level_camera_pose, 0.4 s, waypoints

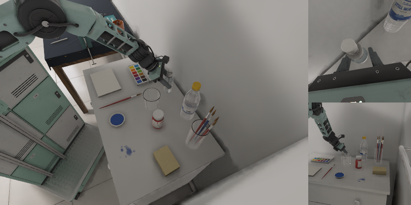R 80 581 545, 65 76 -8, -13 1 -99, 51. Camera 646, 1 81 58, 100 -1 0
R520645386565576492487501401051

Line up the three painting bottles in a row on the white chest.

R520645386565575492487501401035
